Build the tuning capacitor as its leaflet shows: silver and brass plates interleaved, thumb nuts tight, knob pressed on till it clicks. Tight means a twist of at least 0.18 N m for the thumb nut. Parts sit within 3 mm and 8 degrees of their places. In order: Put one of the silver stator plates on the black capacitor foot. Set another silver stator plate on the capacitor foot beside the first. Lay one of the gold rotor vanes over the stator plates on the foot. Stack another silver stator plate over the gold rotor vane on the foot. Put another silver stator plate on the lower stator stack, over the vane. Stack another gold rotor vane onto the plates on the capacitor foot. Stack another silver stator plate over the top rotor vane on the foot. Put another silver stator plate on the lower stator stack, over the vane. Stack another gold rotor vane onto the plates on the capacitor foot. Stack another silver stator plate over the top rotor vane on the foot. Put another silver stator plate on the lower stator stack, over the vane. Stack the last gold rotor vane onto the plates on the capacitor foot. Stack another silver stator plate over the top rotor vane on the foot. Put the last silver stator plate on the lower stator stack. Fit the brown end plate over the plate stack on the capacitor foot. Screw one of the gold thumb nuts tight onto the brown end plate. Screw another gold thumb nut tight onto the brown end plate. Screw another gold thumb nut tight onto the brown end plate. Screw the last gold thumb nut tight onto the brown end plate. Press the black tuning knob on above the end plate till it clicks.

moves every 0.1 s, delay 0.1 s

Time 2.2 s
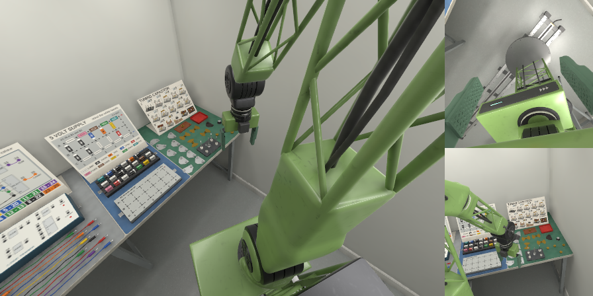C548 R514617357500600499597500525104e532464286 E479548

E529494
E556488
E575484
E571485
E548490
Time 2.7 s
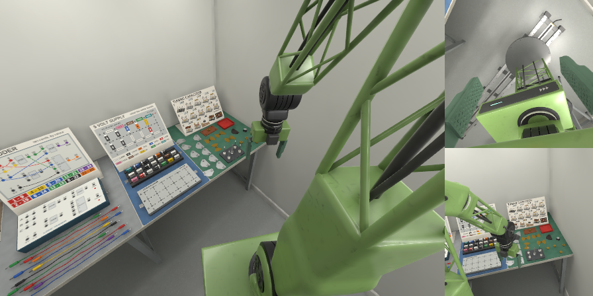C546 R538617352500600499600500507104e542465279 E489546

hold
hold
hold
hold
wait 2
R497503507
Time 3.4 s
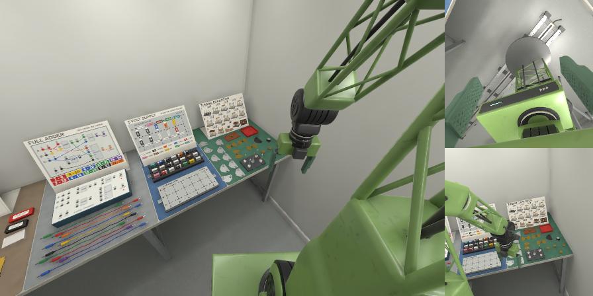C544 R557618344500600499600500490104e550466271 E499544

R494507516500499500472
R490515529500497500500
R486521538500495500500
R483527546500492500500
R482530549500488500500
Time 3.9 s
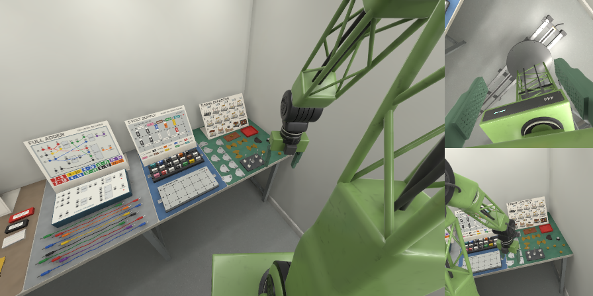C544 R553624355500600499600500495083e550467288 E499544

R482531550501483501500
R481531550501480501500
R481531550501478500500
R481532551501476500500
R482532551500476500500
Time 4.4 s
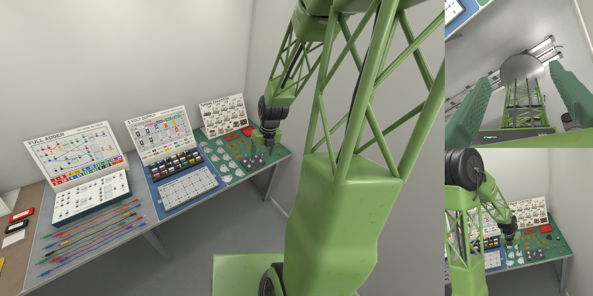C544 R543641382500600499597500526076e545477324 E499544

R482532551501476500500
R481532550501477501500
R481531550501477501500
R482531551501476500500
R482532550501476500500
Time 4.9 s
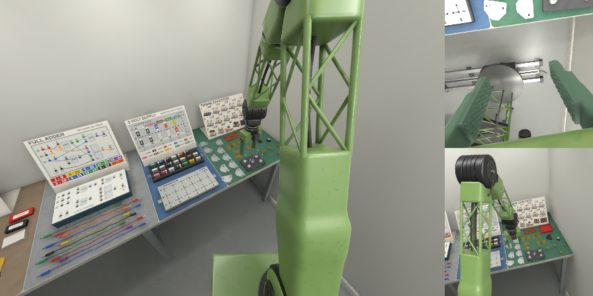C544 R532658409500600499576501565076e538493355 E499544

R481532550501477500500
R482532550501477500500
R482532550501476500500
R482532550501476501500
R481532551500477501500
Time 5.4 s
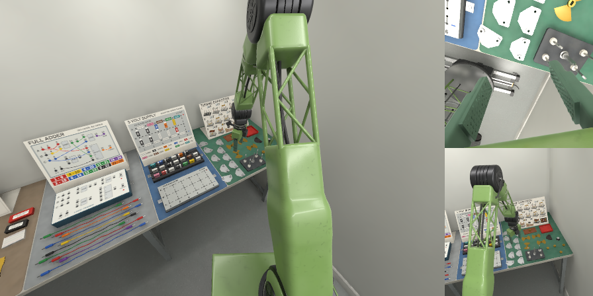C544 R522676436500600499540500591076e531513378 E499544

R482532551501477500500
R482532550501477500500
R482532550501477500500
R482533550501477500500
R482533550501477500500
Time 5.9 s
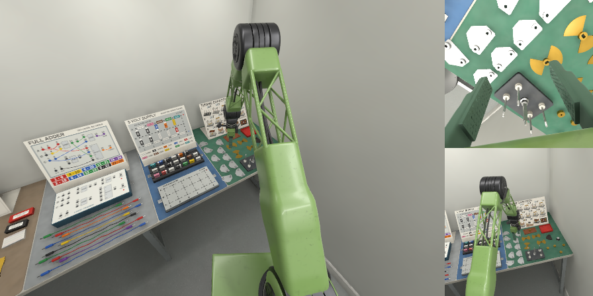C544 R512694463500600499498501600076e523536398 E499544

R482532550501479500500
R482532551501482501500
R482532551501486501500
R483532550501490500500
R484531546501493500500
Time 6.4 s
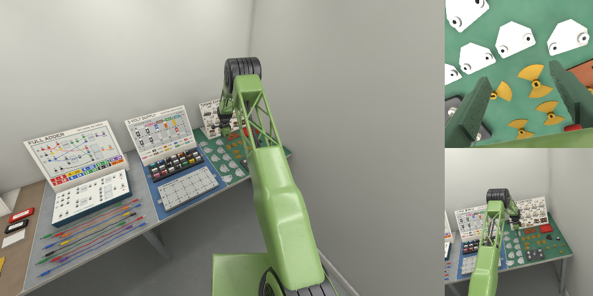C544 R503710487500600499465501594076e517563413 E499544

R486528541501496500500
R490520530
R493513519
R497505509
hold
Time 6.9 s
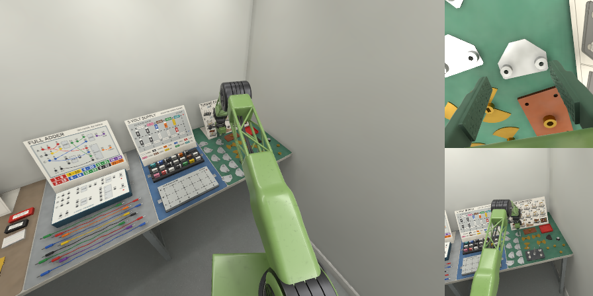C544 R495725508500600499456501590076e513587422 E499544

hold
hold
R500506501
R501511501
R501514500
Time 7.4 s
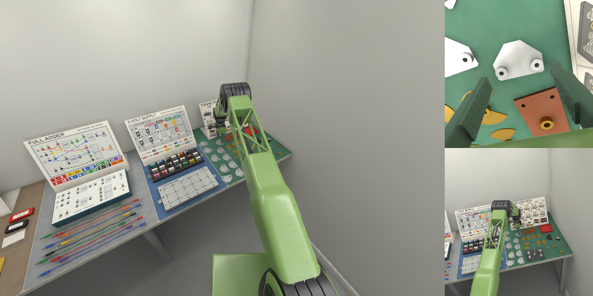C544 R494726509500600500457500590076e513588423 E499544

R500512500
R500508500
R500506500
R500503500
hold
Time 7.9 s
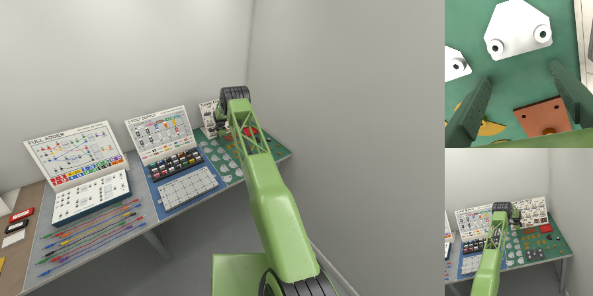C544 R495731509500600500457500590076e513592424 E499544

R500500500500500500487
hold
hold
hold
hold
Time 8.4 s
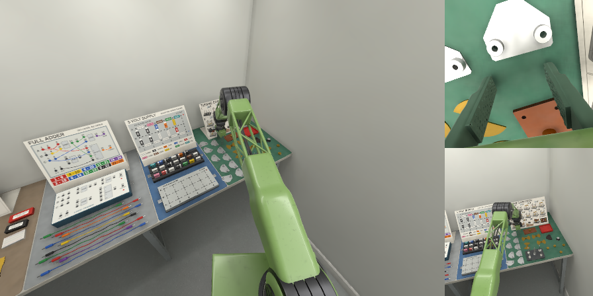C544 R495732509500600500457500590063e513592424 E499544

hold
R499491500
R496482499500500500513
R484475497500499500500
R474476495500498500500
R476489495
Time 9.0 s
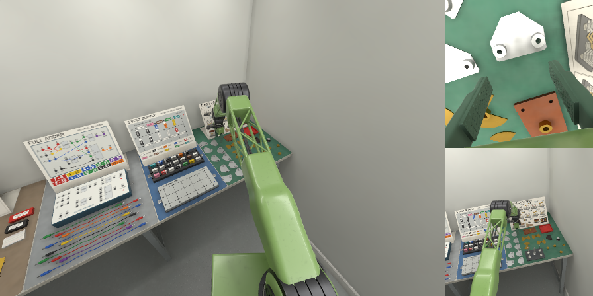C544 R490724508500600500456500590076e511588422 E499544

R485501497
R493506499
hold
hold
hold
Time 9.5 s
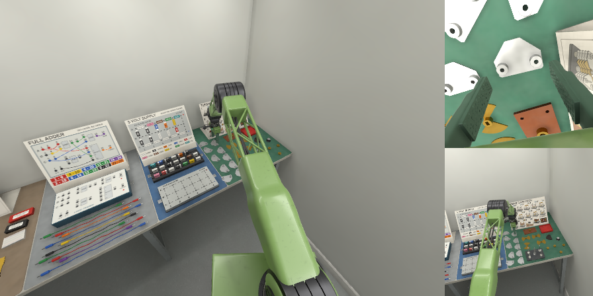C544 R484723507500600500455500589076e507586420 E499544

hold
hold
R500506500500499500500
R499513500
R499517500
R500517500
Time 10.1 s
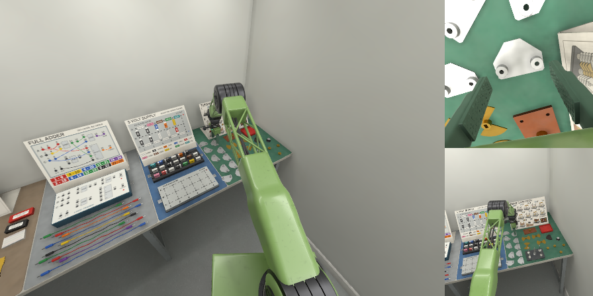C544 R484726507500600500454500589076e506588421 E499544

R500513500
R500508500
R500503500
R500501500
R500501500500500500487
